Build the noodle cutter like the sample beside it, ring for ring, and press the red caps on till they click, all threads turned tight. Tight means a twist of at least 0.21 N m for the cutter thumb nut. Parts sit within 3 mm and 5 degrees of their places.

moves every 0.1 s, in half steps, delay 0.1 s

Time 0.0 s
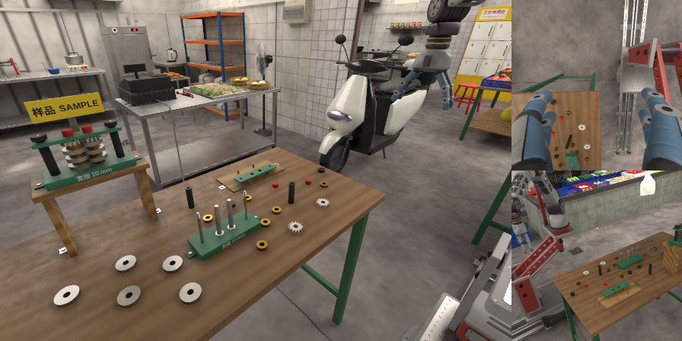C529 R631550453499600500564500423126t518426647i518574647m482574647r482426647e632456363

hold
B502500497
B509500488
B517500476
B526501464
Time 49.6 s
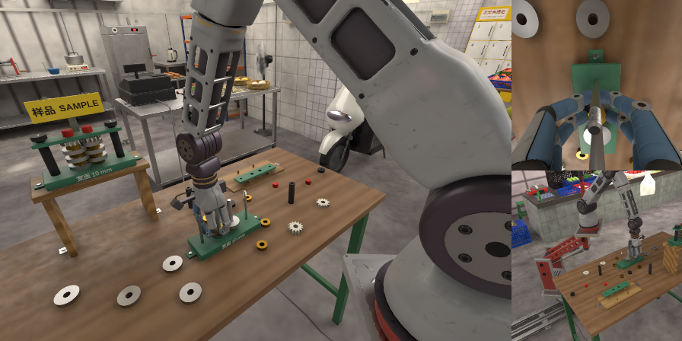C529 R469616379501600500436500577000t518490642i518505640m482520645r482480645e504470351

Rt500491503i500511504m500495498r500505498
Rt500482504i500522506m500507501r500493501
Rt500481503i500523505m500511501r500489501
Rm500511501r500489501
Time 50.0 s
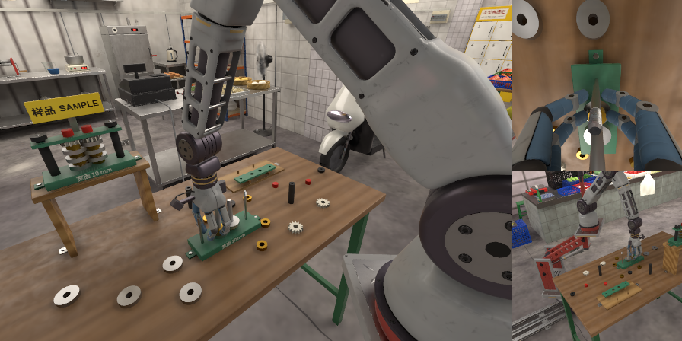C529 R469616378501600500436500577027t518477646i518520645m482523646r482477646e504470351

Rm500506501r500494501
Rm500502500r500498500
hold
R498492501
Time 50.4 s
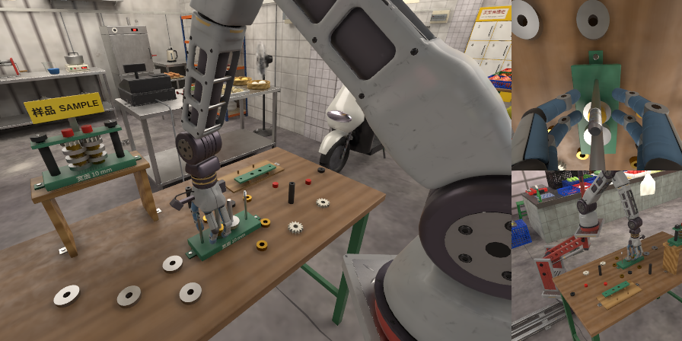C529 R469616378501600500436500577046t518469646i518530647m482531647r482469647e504470351

R498480501
R501454502
R503426500
R499412498
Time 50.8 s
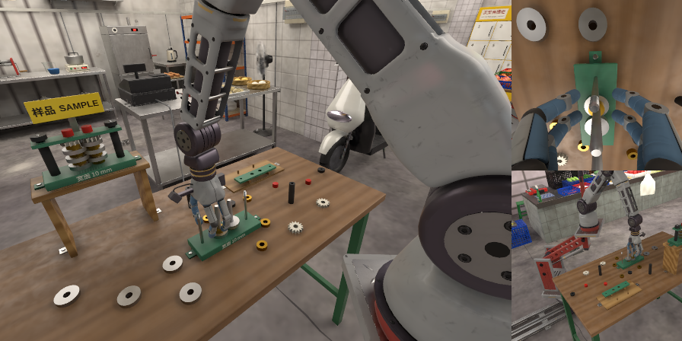C529 R469608379501600500436500577046t518469646i518531647m482531646r482469647e506467349

R495416496
R479434488
R452460476
R426484463
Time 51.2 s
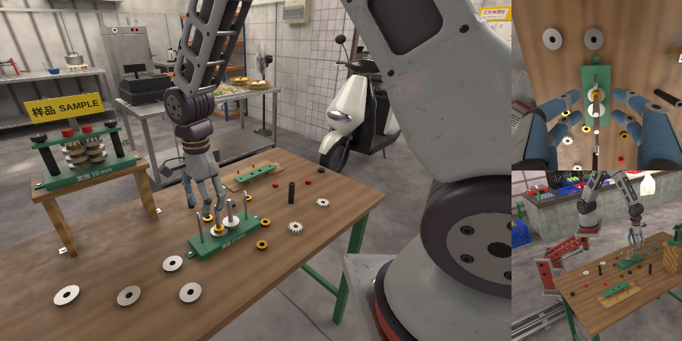C529 R465592377501600500436500577046t518469646i518531647m482531646r482469647e514458341

R412498455
R409510450
R406516450
R406520450
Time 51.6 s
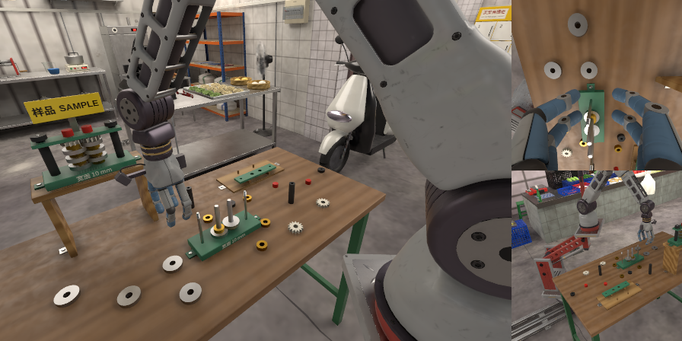C529 R447592367502600500436501577046t518469646i518531647m482531646r482469647e505461336

R408526449
R409530450
R410532452
R411536454
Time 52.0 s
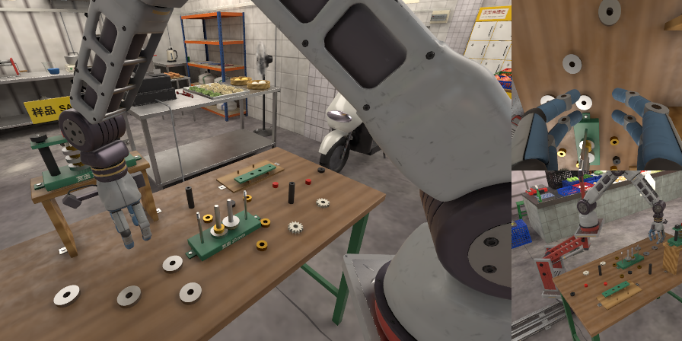C529 R426598356502600500436501577046t518469646i518531647m482531646r482469647e492470331

R413540452
R414544454
R415548456
R422550458
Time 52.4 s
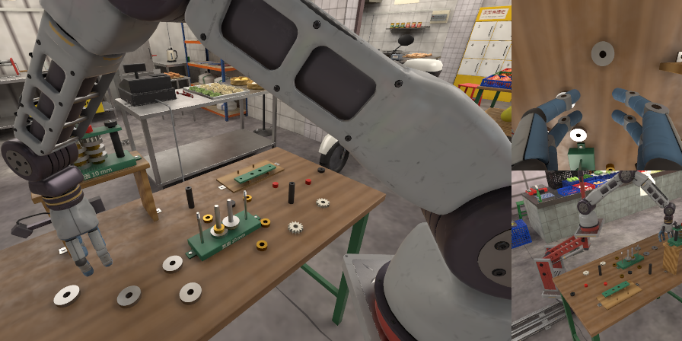C529 R407607345502600500436501577046t518469646i518531647m482531646r482469647e479484327

R433548463
R447540472
R467528482
R483514490
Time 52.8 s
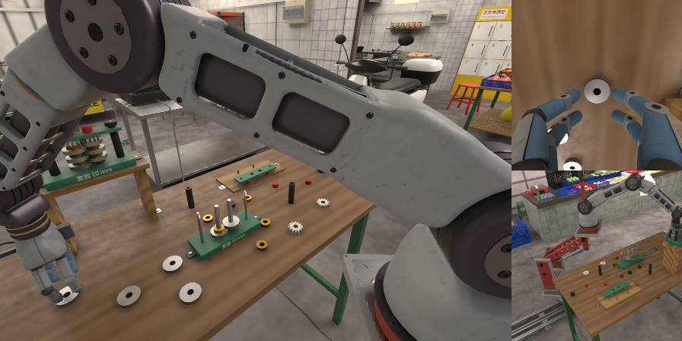C529 R394616338502600500436501577046t518469646i518531647m482531646r482469647e470499323

R492506496
R497502500
hold
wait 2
R500518500
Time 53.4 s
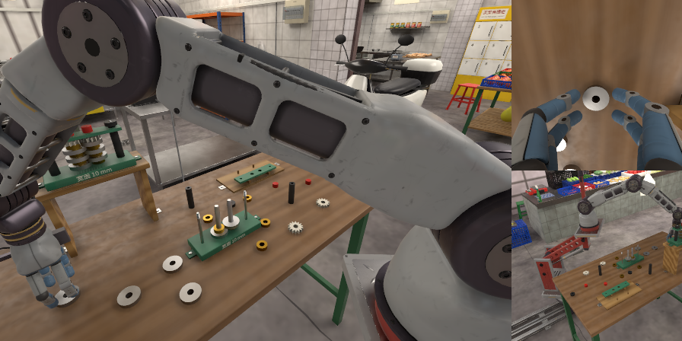C529 R392618337501600500436501577046t518469646i518531647m482531646r482469647e468502322

R502534499
R502534499
R500520500
R500510500
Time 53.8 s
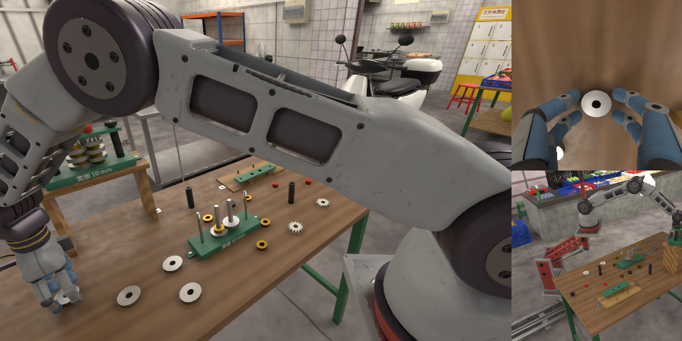C529 R393623337501600500436501577046t518469646i518531647m482531646r482469647e467505322

hold
R502504499500500500500
hold
Rt500501500i500499500m500499500r500502500
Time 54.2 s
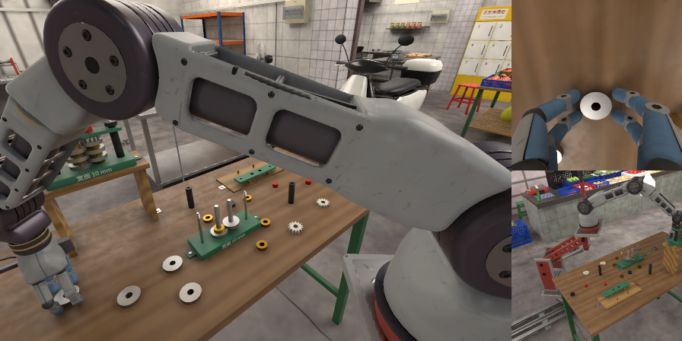C529 R393624337501600500436500577046t518469646i518531646m482531646r482469647e467505322

Rt500505500i500495500m500495500r500505500
Rt500508500i500491500m500492500r500508500
Rt500510500i500489500m500489500r500510500
Rt500502499i500497499m500497499r500504499
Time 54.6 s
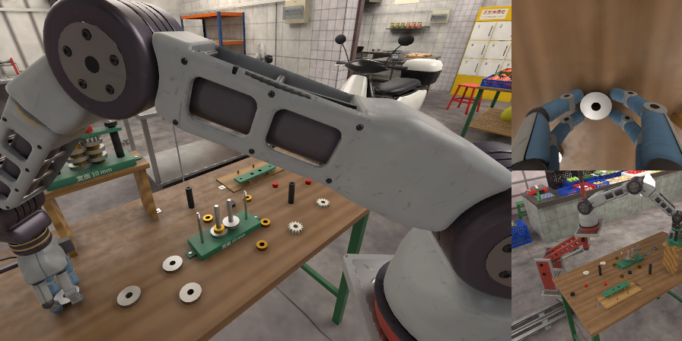C529 R393624337500600500436500577038t518474646i518528646m482527646r482473646e467505322

Rt500505498i500491497m500489496r500511496
Rt500512495i500482493m500480492r500520492
Rt500514495i500479493m500477492r500523492
R500500500i500481493r500522492
R501488502
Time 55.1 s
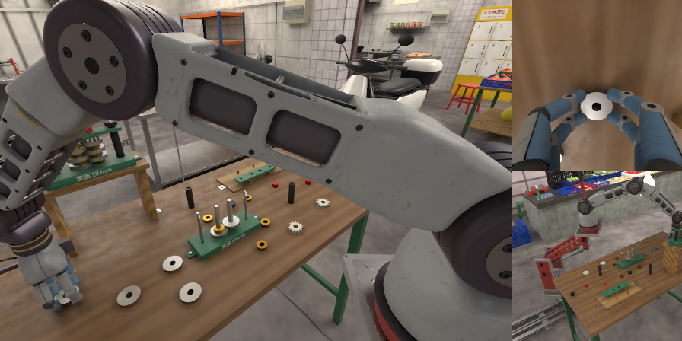C529 R393624337501600500436500577028t519478645i518522645m482522645r482477645e467505322

R508472504
R525450514
R543436525
R559432533
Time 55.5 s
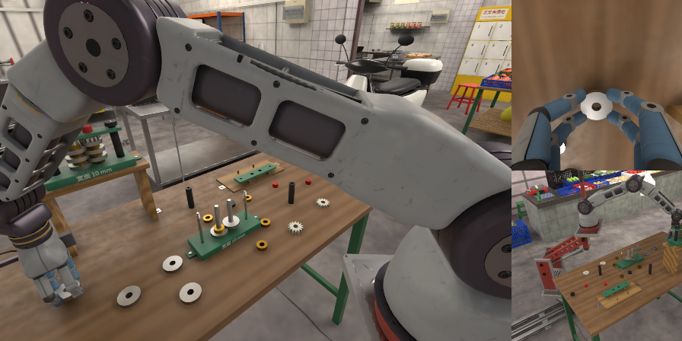C529 R395619338501600500436500577028t519478645i518522645m482522645r482477645e469500323

R571438539
R576444543
R579450546
R582456544
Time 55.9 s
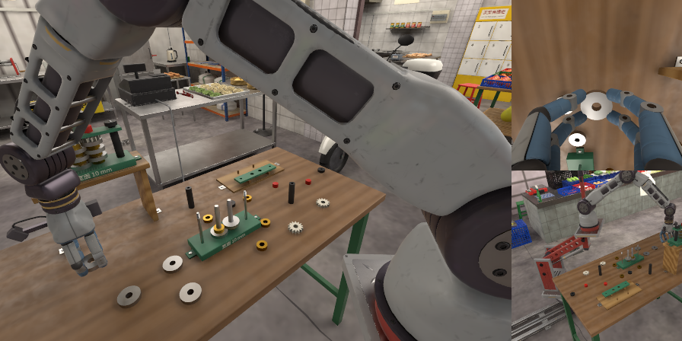C529 R410605347500600500436500577028t519478645i518522645m482522645r482477645e480483327

R583458546
R584462547
R586464549
R587468548
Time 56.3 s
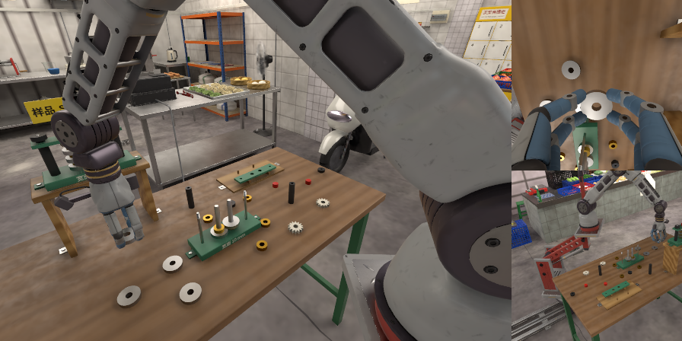C529 R426597356500600500436500577028t519478645i518522645m482522645r482477645e493470331

R587470548
R586474549
R588480549
R588486549
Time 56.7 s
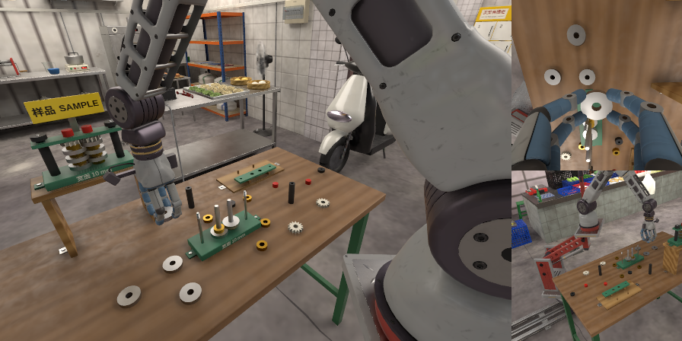C529 R447590367500600500436500577028t519478645i518522645m482522645r482477645e505461335

R588492549
R579504544
R566512536
R545516524
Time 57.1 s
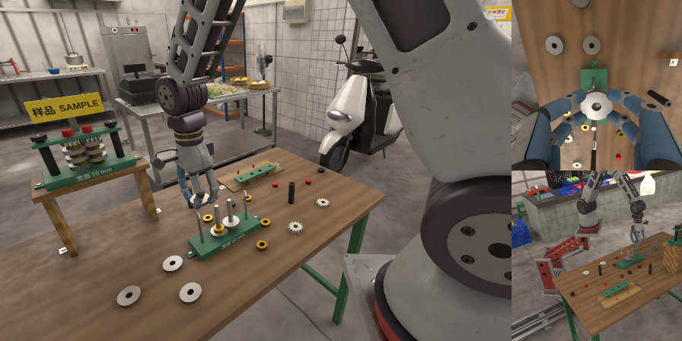C529 R466589378500600500436500577028t519478645i518522645m482522645r482477645e516456340

R525512514
R509508506
R504504502
hold
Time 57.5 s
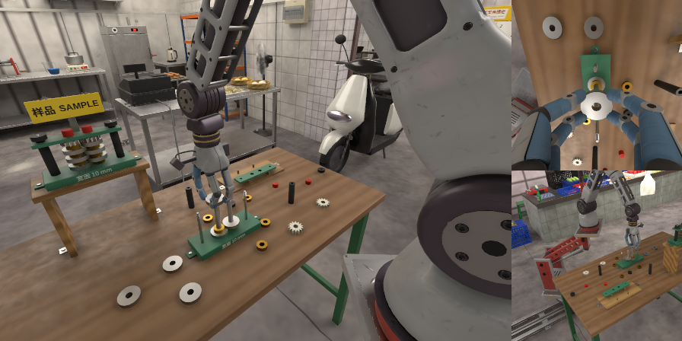C529 R472591382501600500436500577028t519478645i518522645m482522645r482477645e518456342

hold
hold
R500508500
R500518500
R500520500
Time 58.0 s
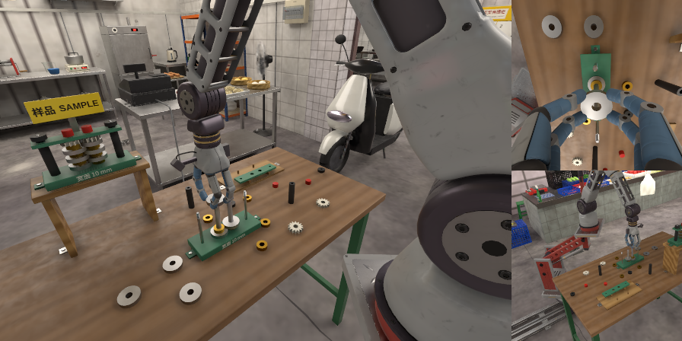C529 R472592382501600500436500577028t519478645i518522645m482522645r482477645e517457343

R502516499
R502518499
R500526500
R500540500
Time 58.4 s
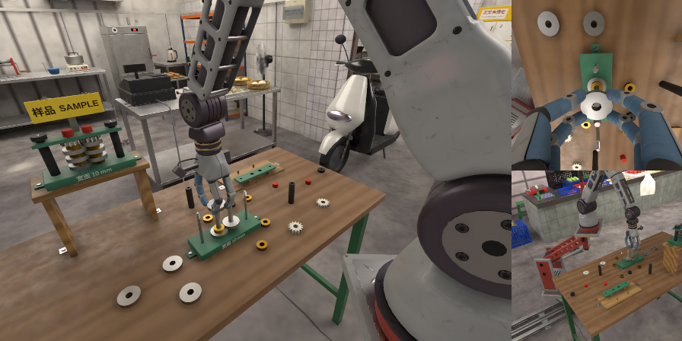C529 R473596382501600500436500577028t519478645i518522645m482522645r482477645e515459345

R500554500
R500562500
R500560500
R500540500
